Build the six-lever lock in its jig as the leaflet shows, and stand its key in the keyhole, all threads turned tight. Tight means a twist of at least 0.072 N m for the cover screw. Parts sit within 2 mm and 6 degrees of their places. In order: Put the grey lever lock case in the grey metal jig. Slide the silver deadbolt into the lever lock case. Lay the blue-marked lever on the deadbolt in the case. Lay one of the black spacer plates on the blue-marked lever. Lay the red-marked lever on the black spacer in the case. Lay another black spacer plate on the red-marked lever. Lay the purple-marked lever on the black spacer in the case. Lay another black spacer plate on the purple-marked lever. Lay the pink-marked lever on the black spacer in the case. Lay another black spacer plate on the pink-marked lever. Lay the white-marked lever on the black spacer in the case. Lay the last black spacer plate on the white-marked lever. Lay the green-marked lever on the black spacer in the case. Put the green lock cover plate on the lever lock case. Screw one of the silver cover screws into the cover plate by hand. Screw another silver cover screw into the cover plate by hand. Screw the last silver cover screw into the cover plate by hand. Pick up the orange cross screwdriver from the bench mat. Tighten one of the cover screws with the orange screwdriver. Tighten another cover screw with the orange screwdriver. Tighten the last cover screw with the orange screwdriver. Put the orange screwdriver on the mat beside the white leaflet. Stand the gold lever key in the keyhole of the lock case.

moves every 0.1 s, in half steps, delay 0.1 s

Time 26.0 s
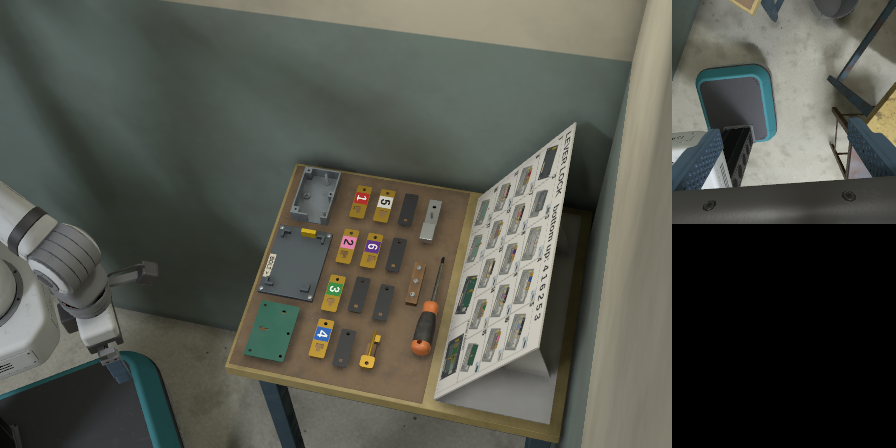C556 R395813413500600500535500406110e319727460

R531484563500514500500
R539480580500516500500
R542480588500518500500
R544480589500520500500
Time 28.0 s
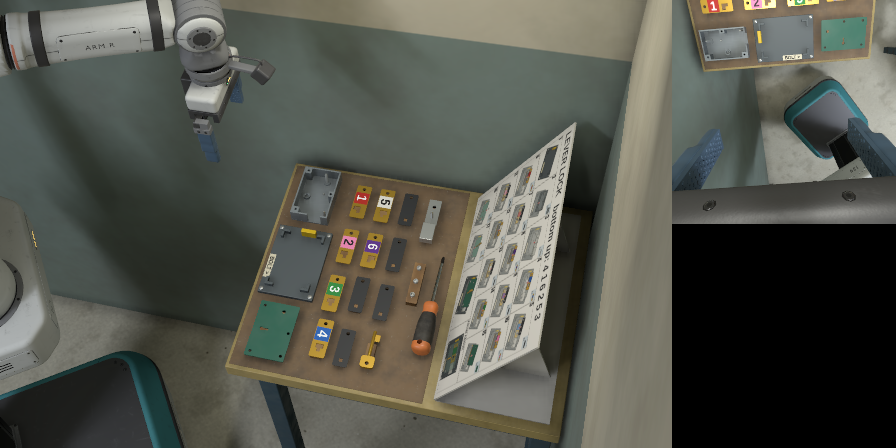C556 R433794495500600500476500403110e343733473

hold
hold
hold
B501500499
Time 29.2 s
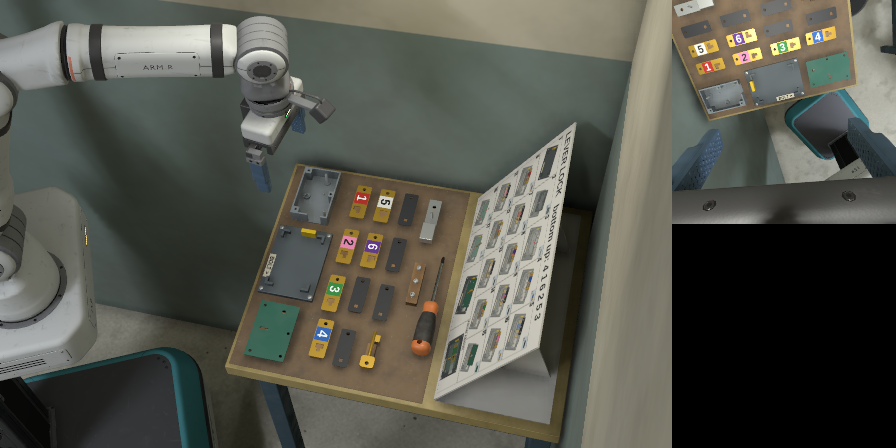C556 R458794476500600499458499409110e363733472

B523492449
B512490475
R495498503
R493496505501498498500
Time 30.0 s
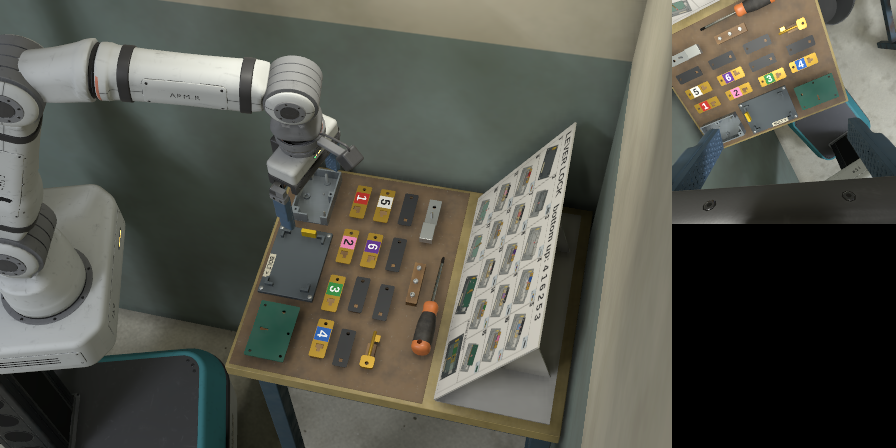C556 R467794461500600500447500415110e375733468

hold
hold
hold
B500500500
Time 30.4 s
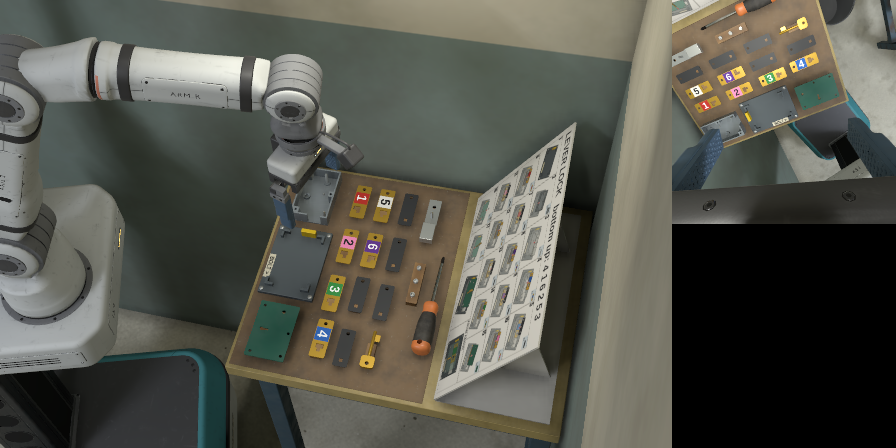C556 R467794461500600500447500415110e375733468

R499498502500498497500
R503498503498496493500
R498492506494492488500
R497490510491490482500
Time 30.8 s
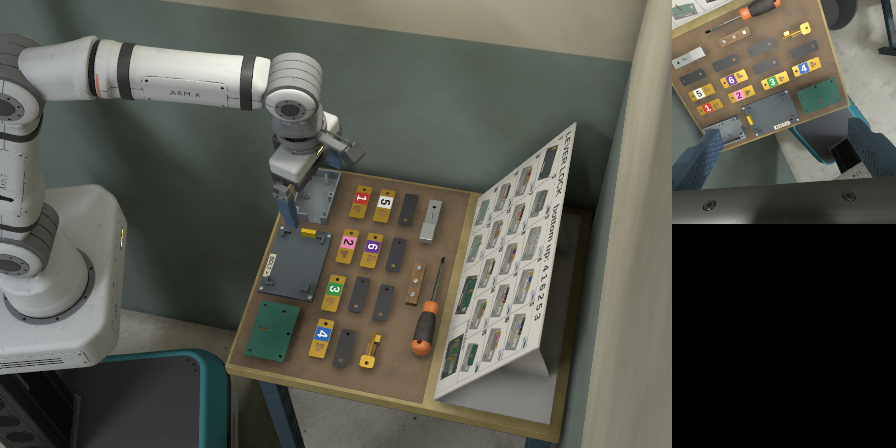C556 R468793462504600499449501414110e374732469

R502490514489486478500
R502488514490482474500
R499484514488482473500
R500484516487482472500
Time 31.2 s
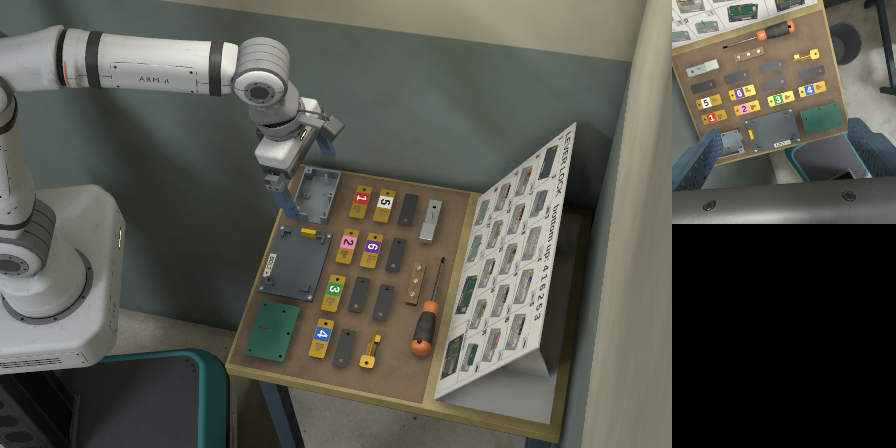C556 R467791465521597493459502409110e364729470

R502486517487482472500
R500486516488484473500
R500488513492486478500
R500490510494490485500
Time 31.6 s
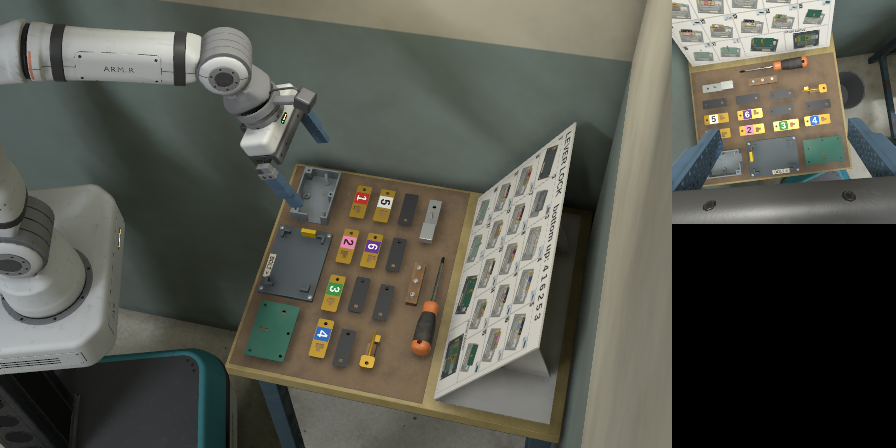C556 R467788468542590488471501404110e352727471

R501494506496494489500
R500496503498496493500
hold
hold
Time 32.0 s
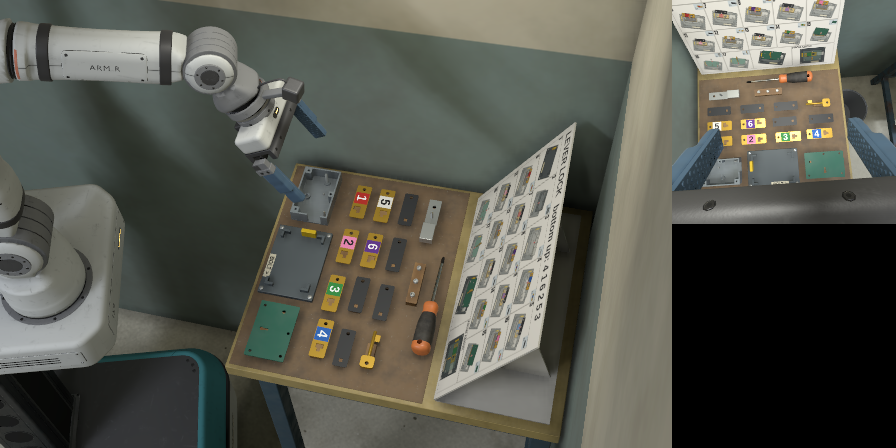C556 R467787469549587488476500403110e347727471

hold
R497510503499494502500
R494522508496486505500
R488540511495474509500
R486556514493462512500
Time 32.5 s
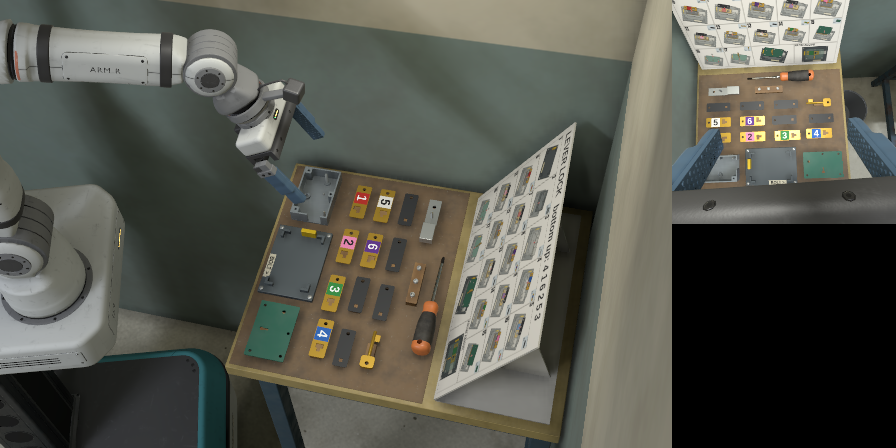C556 R467789470548587489481499402110e347727471

R481574518492450517500
R477586522489440520500
R476592524488436521500
R474594523488436521500
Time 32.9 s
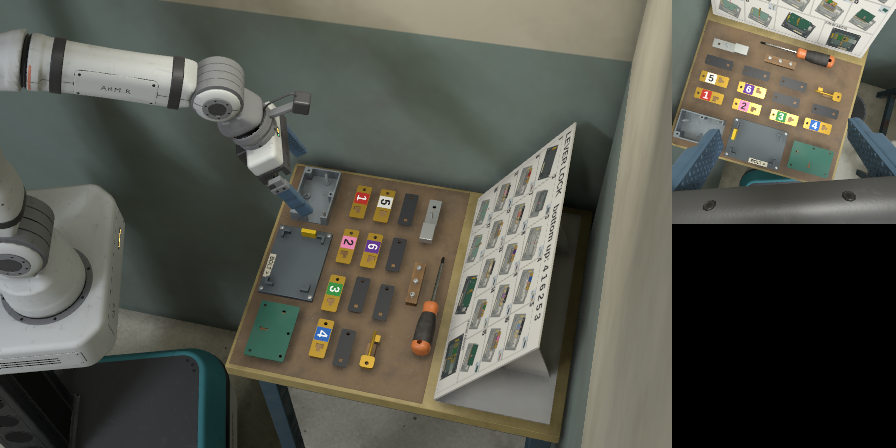C556 R463804474539592499517492402110e350727471

R472592521488438521500
R472590521488438521500
R472590521488436521500
R474592520488436521500
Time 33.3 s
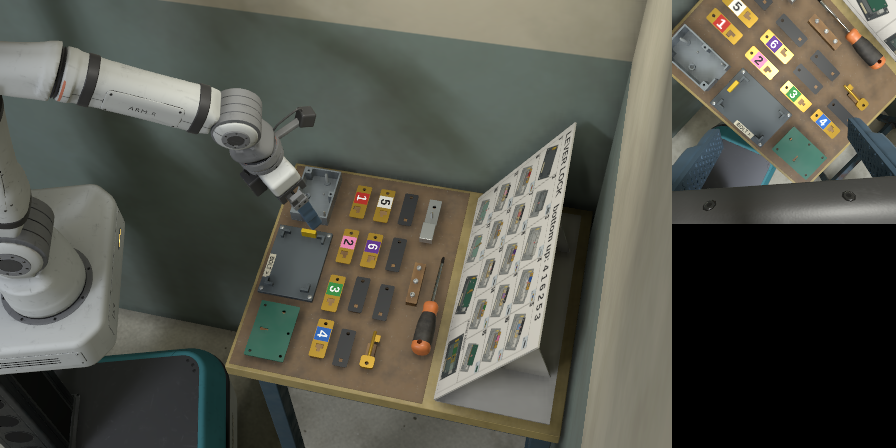C556 R457825479523597505561489422110e360729472

R474594520489438520500
R473596517491442518500
R479600514490452515500
R485600509493466512500
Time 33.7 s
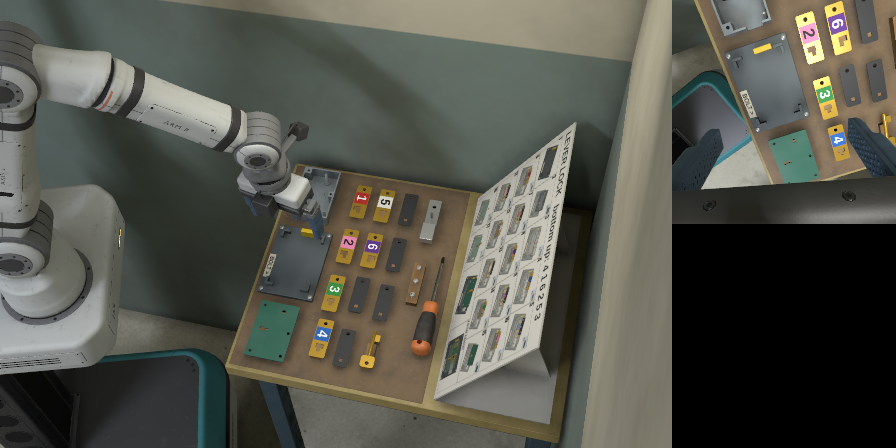C556 R452846483506600503591496459110e373732474

R491582505497480507500
R496558502499492502500
R497536500
R499522502
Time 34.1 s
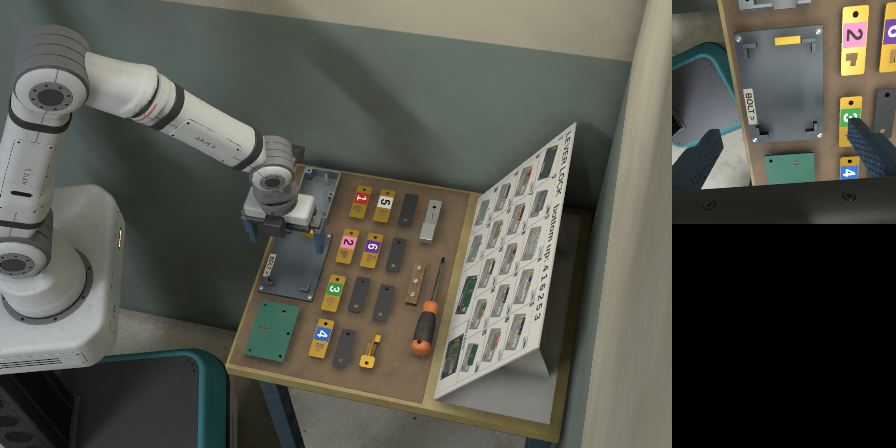C556 R449863484500600500597500476110e386738476

R500510500500500500500
hold
hold
hold
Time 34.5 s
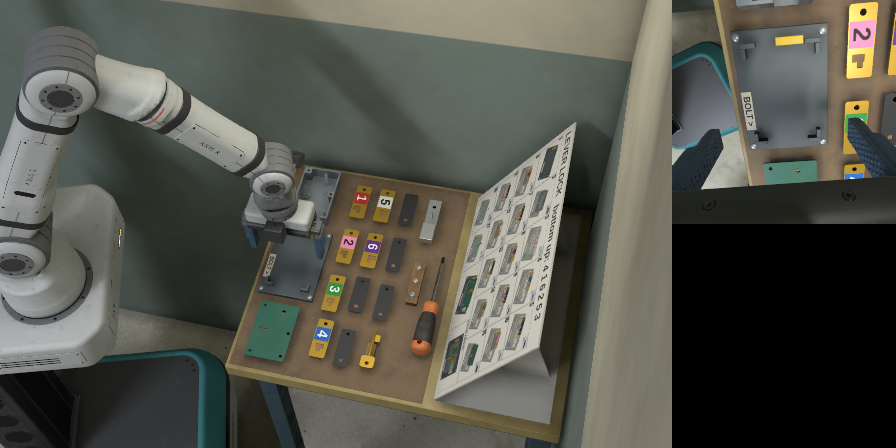C556 R449867484500600500597500476110e388739477

R504502511500500500478
R507504523
R512508543
R518510561
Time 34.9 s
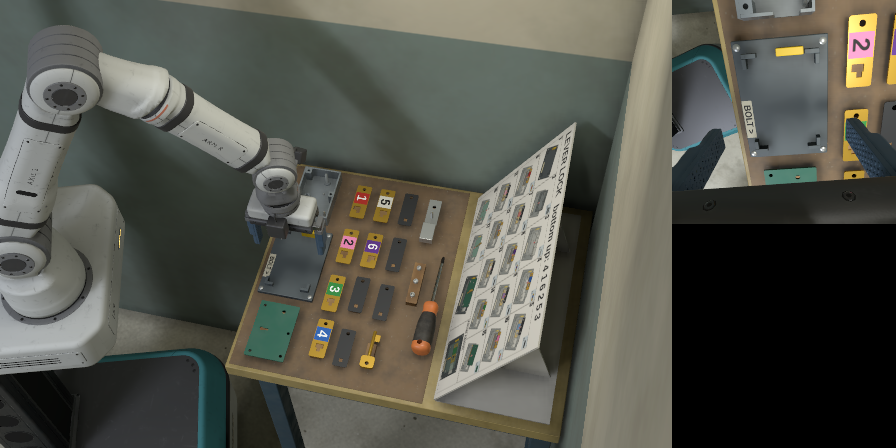C556 R450867488500600500597500476102e389739478

R523514580
R526518595
R528518599
R528518597
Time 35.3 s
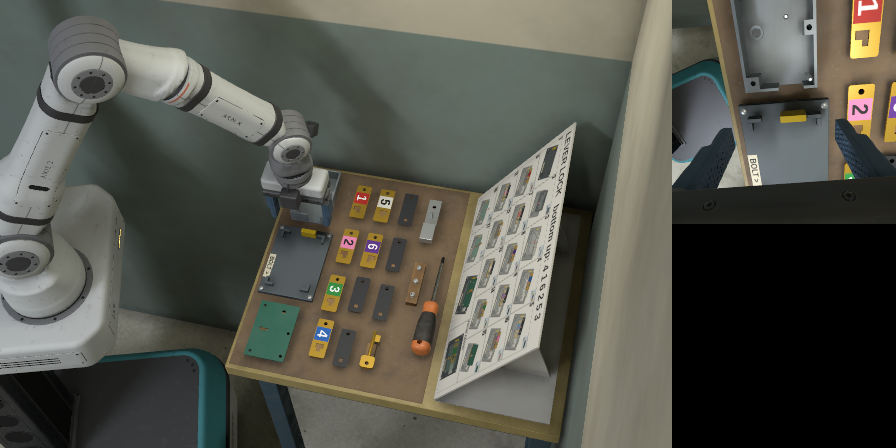C556 R455871506500600500597500476088e394743486

R521514579
R516510559
R510506536501502498500
R505504519
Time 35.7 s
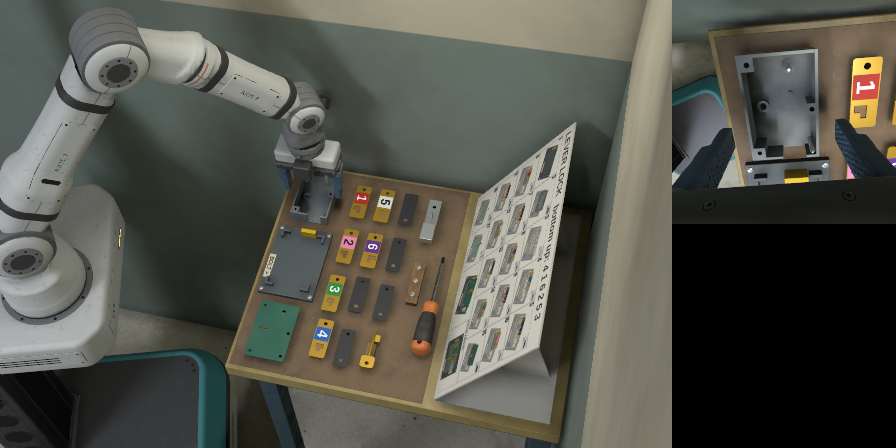C556 R460873522500600500597500476088e399749495

R502500510
hold
R500500500
hold
R501502498
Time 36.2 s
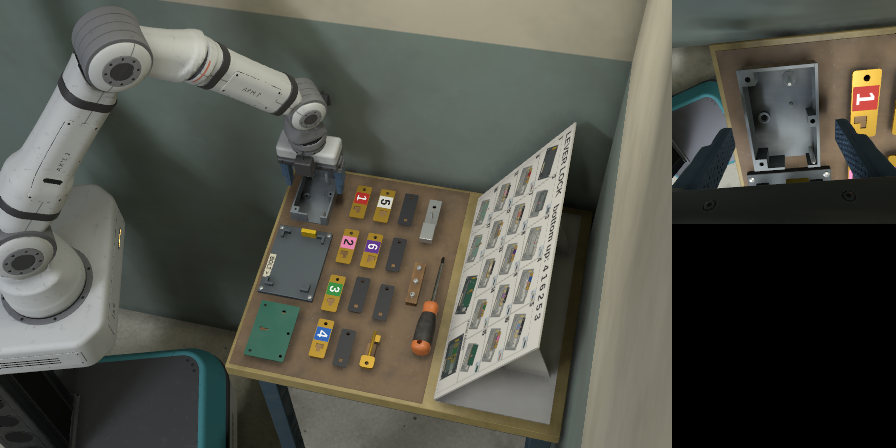C556 R460874524500600500597500475088e400750497

R498510499
R498522499
R499536502
R499542502
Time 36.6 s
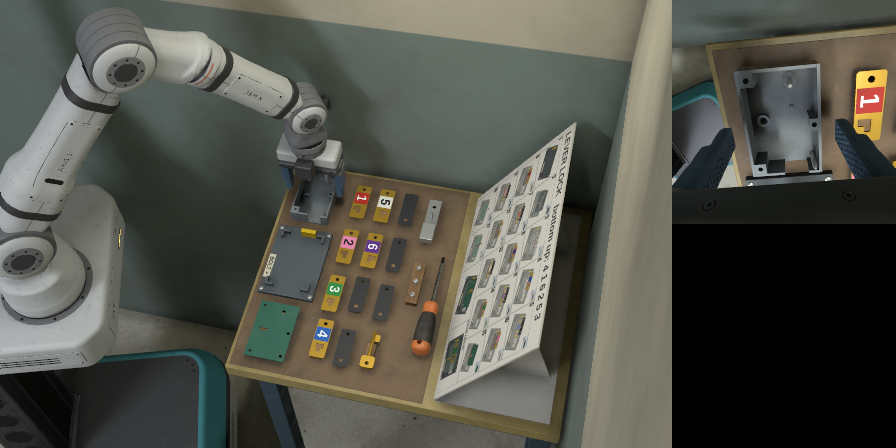C556 R460877524500600500597500475088e401751497

R499534502
R500520500
R500510500
R500506500
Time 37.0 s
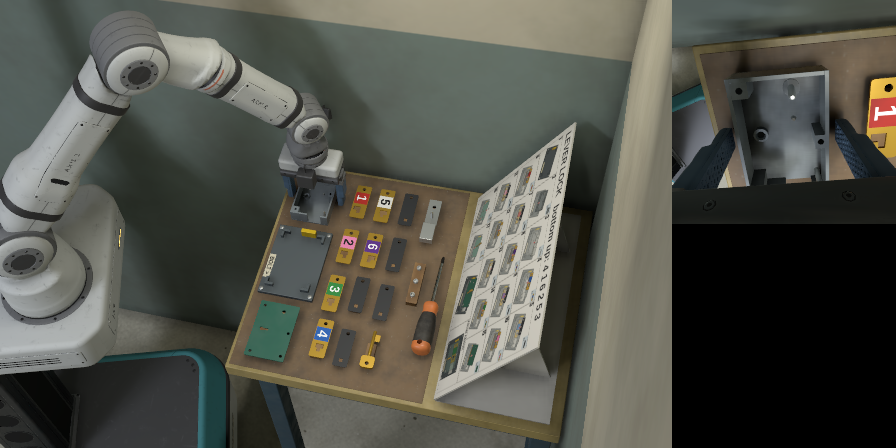C556 R460884524500600500597500475088e404755499

hold
hold
R498500499500498500460
R500500500500498500460
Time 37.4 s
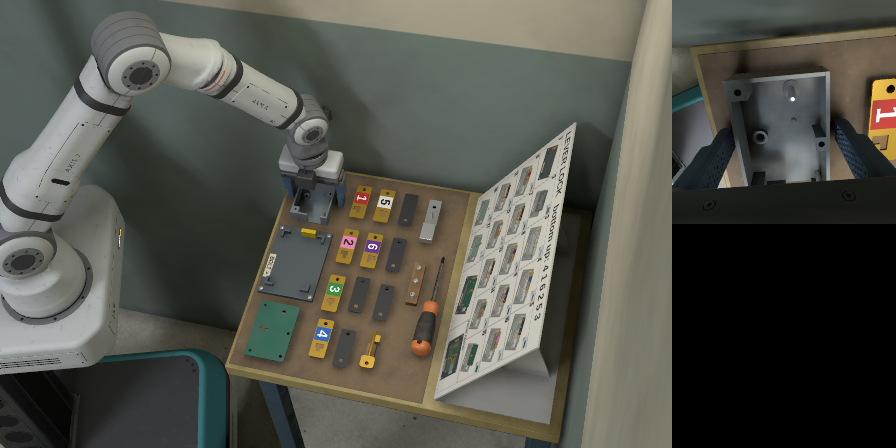C556 R460884524500600500597500475088e405755499

R500500500500500500460
R500500500500500500460
R500500500500500500460
R500498500500500500490
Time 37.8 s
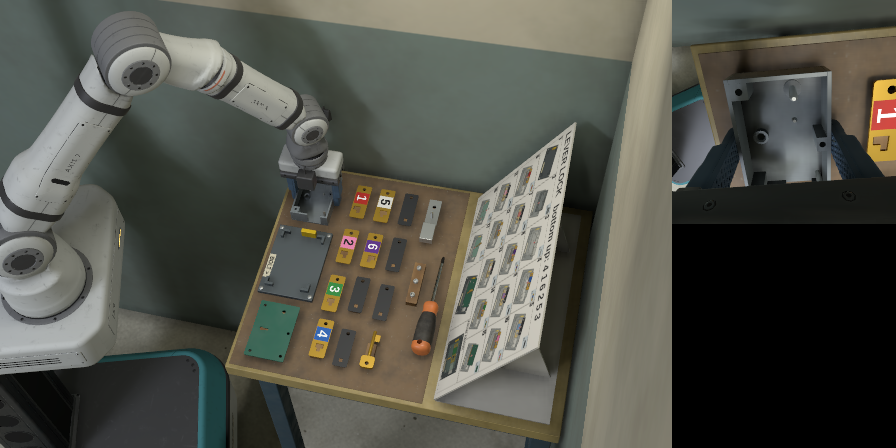C556 R460884524500600500597500476072e405755499

R500498500500500500490
R500490500500500500490
R500480500
R499462494
R495450483
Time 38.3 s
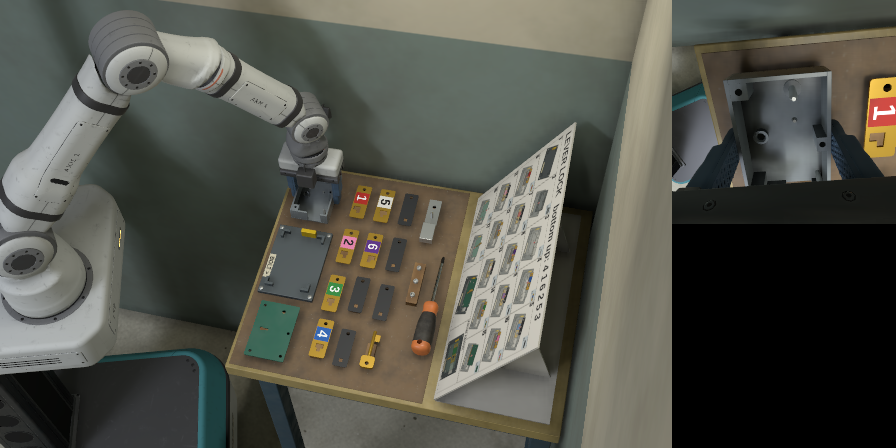C556 R460882524500600500597500475072e404754499

R486460453
R479482421
R476498406
R474502405
